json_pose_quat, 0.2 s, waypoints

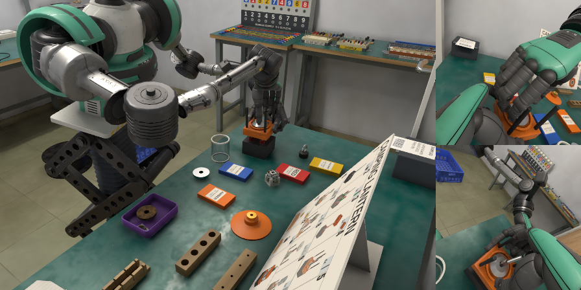R 442 82 126, 2 0 -100, -12 99 0, 54, tips 15 13 125, 21 83 125, 4 81 125, -12 82 122, -28 89 108. L 446 99 85, -17 -82 -55, -98 20 -1, 71, tips 15 -5 125, 23 -91 127, 6 -91 125, -10 -43 56, -22 -42 51. Base. Camera 616 -802 561, -28 81 -52, 95 32 -1
{"right": {"position": [0.442, 0.082, 0.126], "rotation": [0.008, -0.062, 0.998, -0.001], "gripper": 0.054, "thumb": [0.015, 0.013, 0.125], "index": [0.021, 0.083, 0.125], "middle": [0.004, 0.081, 0.125], "ring": [-0.012, 0.082, 0.122], "little": [-0.028, 0.089, 0.108]}, "left": {"position": [0.446, 0.099, 0.085], "rotation": [0.367, 0.554, -0.683, 0.303], "gripper": 0.071, "thumb": [0.015, -0.005, 0.125], "index": [0.023, -0.091, 0.127], "middle": [0.006, -0.091, 0.125], "ring": [-0.010, -0.043, 0.056], "little": [-0.022, -0.042, 0.051]}, "base": [0.000, 0.000, 0.000]}

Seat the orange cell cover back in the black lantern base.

{"right": {"position": [0.443, 0.084, 0.193], "rotation": [0.006, -0.061, 0.998, 0.002], "gripper": 0.053, "index": [0.021, 0.081, 0.125], "little": [-0.028, 0.084, 0.109]}, "left": {"position": [0.444, 0.097, 0.064], "rotation": [0.369, 0.552, -0.685, 0.300], "gripper": 0.057, "thumb": [0.017, -0.030, 0.123], "index": [0.022, -0.078, 0.127], "middle": [0.006, -0.078, 0.123], "little": [-0.021, -0.041, 0.052]}, "base": [-0.001, 0.000, 0.000]}
